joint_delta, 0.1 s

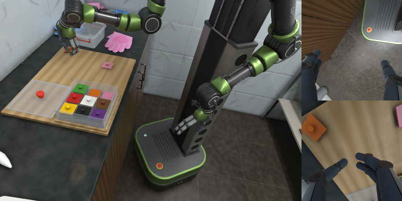R joints 5 11 94 -28 -77 -133, 569 -311 953, -1 1 -100, -62 79 1, 17, tips 0 -18 145, 12 16 147, -12 17 147. L joints 2 -50 111 -1 -80 -2, 121 222 787, 38 0 -93, -93 0 -38, 126, tips 0 75 145, 12 -74 147, -12 -74 147. Torso joints 745. Base. Camera 597 633 1537, -35 -61 -71, -91 39 12

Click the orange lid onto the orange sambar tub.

R599507462581602349501t500500500i500500499m500500500 B500500500
